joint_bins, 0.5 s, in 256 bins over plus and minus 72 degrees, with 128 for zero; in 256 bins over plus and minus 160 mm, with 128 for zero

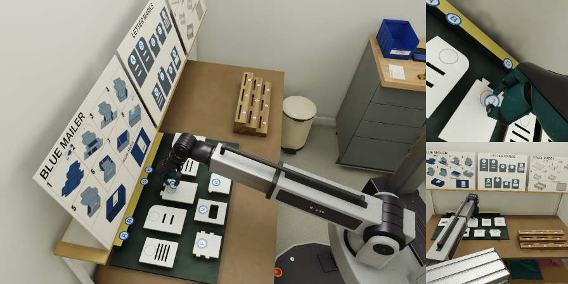R joints 33 95 188 4 -72 -10, 671 -369 81, -22 9 -97, 89 -38 -24, 6, tips 15 29 122, 15 65 123, 6 36 87, -9 31 78, -18 32 70. Torso joints 546. Base. Camera 676 371 1139, -14 -65 -75, -98 18 3

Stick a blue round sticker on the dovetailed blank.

127 127 140 125 125 135 0 129 138 125 130 119 126 128 126 124 128 127 125 129 127 125 128 128 128 128
